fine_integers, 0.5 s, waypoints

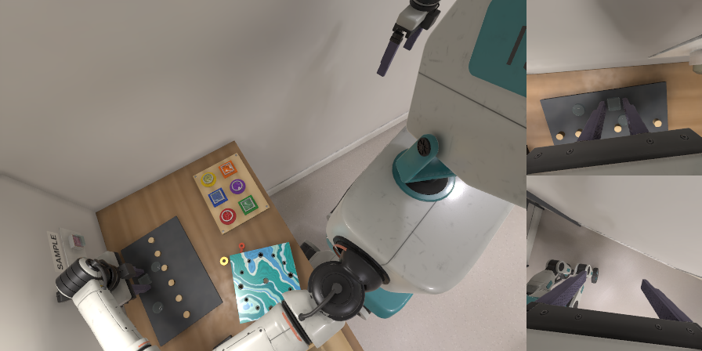R 308 -404 223, 0 0 -100, 0 -100 0, 128. L 424 576 32, 0 0 -100, 98 -21 0, 40. Base. Camera 122 301 835, 32 -24 -92, -71 -70 -6
30809,-40408,22341,31416,10,0,12800,42422,57585,3199,-24389,-19763,-42,3999,0,0,0

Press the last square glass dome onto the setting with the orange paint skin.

30813,-40406,22346,31415,10,1,12800,42422,57584,2499,-24397,-19761,-49,1999,-1,2,1
